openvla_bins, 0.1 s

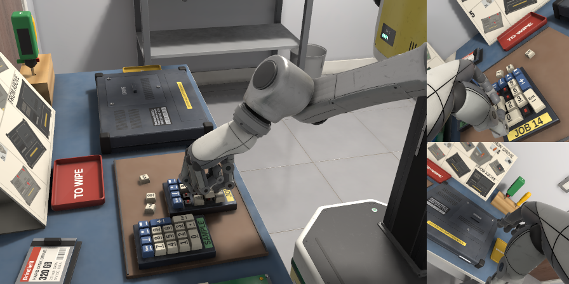R -11 -362 1150, -2 84 54, -97 11 -20, 104, tips 9 -10 133, 25 112 135, 7 113 135, -11 113 131. L -7 89 836, -2 84 54, 96 -13 24, 3, tips 17 -37 123, 19 -65 124, 7 -48 68, -11 -47 60. Camera 569, 2 -84 -54

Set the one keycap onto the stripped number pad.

128 128 128 128 128 128 255 128 128 128 128 128 128 128 128 128 128 128 128 128 129 129 128 128 128 0 128 129 129 128 127 129 128 128 128 128 128 128
